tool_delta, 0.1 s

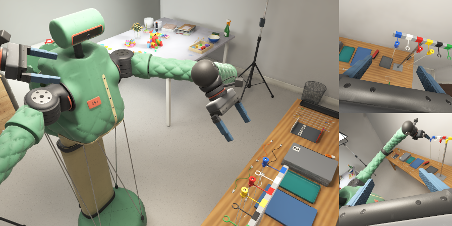R -344 364 697, 84 39 38, 34 18 -92, 110. L 223 557 645, 54 72 -44, -64 0 -77, 110. Camera 2061, 0 61 79, 100 0 0

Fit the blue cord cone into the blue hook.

done
